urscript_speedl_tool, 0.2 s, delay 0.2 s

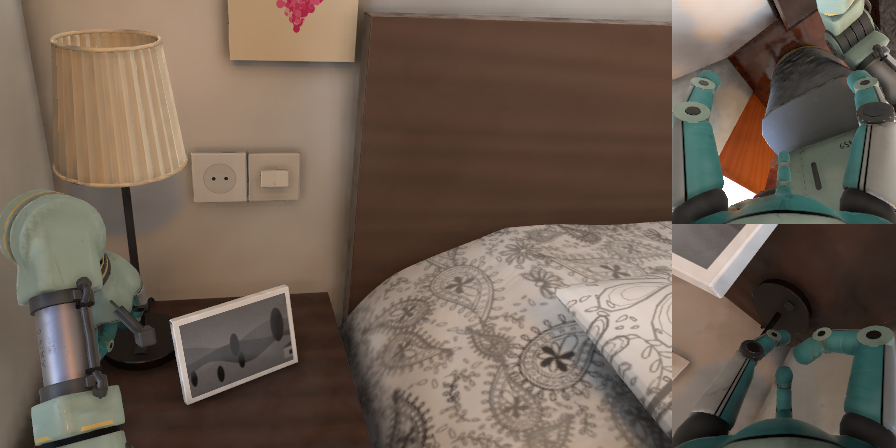R -252 477 625, 1 84 55, -94 20 -28, 10, tips 0 0 147, 17 10 108, -17 10 108. L -351 200 283, 0 100 0, 98 0 17, 142, tips 0 82 147, 71 -41 147, -71 -41 147. Camera 563, 2 46 89, 100 -5 0

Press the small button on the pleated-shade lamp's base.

speedl(in_tool([0.000, -0.001, 0.006, 0.00, 0.00, 0.00]), a=5) # right
rq_move(236) # right
set_thumb([0.000, 0.000, 0.000]) # right
set_index([0.000, 0.000, 0.000]) # right
set_middle([0.000, 0.000, 0.000]) # right
speedl(in_tool([0.000, 0.000, 0.000, 0.00, 0.00, 0.00]), a=5) # left
rq_move(0) # left
set_thumb([0.000, 0.000, 0.000]) # left
set_index([0.000, 0.000, 0.000]) # left
set_middle([0.000, 0.000, 0.000]) # left
